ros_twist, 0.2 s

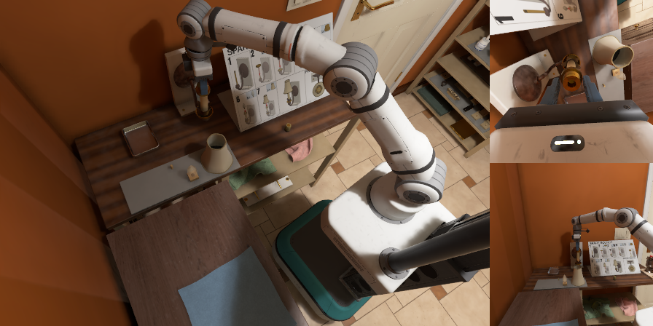R 653 319 232, -1 -1 -100, -92 39 1, 43. Base. Camera 111 641 962, 32 -33 -89, -60 -79 7

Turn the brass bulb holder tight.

twist: {linear: {x: 0.003, y: 0.000, z: -0.001}, angular: {x: 0.04, y: 0.01, z: 2.25}}
gripper: {position: 0.043}
cmd_vel: {linear: {x: 0.000, y: 0.000}, angular: {z: 0.00}}
